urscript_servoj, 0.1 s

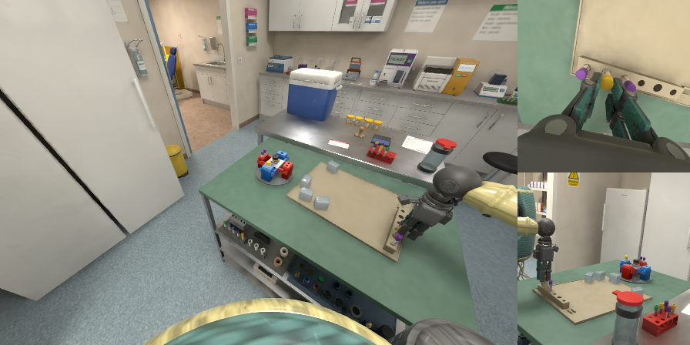R joints 85 114 93 131 90 88 -19, 359 -606 100, -1 -1 -100, 59 -81 0, 19. Torso joints 648. Base. Head -12 40. Camera 134 -18 647, 75 -15 -64, -20 -98 0
servoj([1.4875, 1.9893, 1.6183, 2.2914, 1.5736, 1.5374, -0.3269])
rq_move(211)
set_torso([0.648])
set_base([0.000, 0.000, 0.0000])
set_head([-0.2012, 0.6941])

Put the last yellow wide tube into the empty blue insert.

servoj([1.5160, 1.9843, 1.6754, 2.2888, 1.6200, 1.6091, -0.3234])
rq_move(225)
set_head([-0.1994, 0.6940])
